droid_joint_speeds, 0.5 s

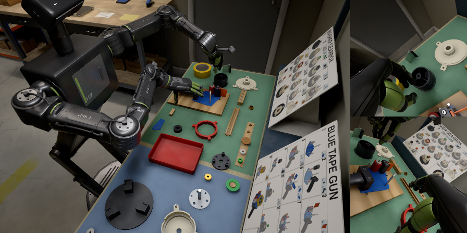R joints 79 -5 -89 101 30 -78 75, 405 215 129, 22 14 -97, 79 55 26, 96, tips 15 -12 123, 21 106 124, 4 106 125, -13 107 122, -28 104 102. L joints 103 66 -108 99 62 -101 118, 467 467 129, 1 -1 -100, -6 -100 0, 16, tips 15 -32 124, 24 -63 125, 6 -64 125, -10 -40 65, -21 -39 59. Torso joints 437. Base. Camera 713 -524 799, -33 63 -70, 92 40 -7

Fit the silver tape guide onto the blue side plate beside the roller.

[0.02, 0.00, -0.01, 0.01, 0.01, 0.01, 0.02, 0.00, 0.000, 0.000, 0.000, 0.000, 0.000, 0.000, 0.000, 0.000, 0.000, 0.000, 0.000, 0.000, 0.000, 0.000, 0.000, -0.03, -0.07, -0.05, -0.87, 0.07, 0.08, -0.14, 0.82, 0.000, 0.000, 0.000, 0.000, 0.000, 0.000, 0.000, 0.000, 0.000, 0.000, 0.000, 0.000, 0.000, 0.000, 0.000, -0.001, 0.000, 0.000, 0.000]
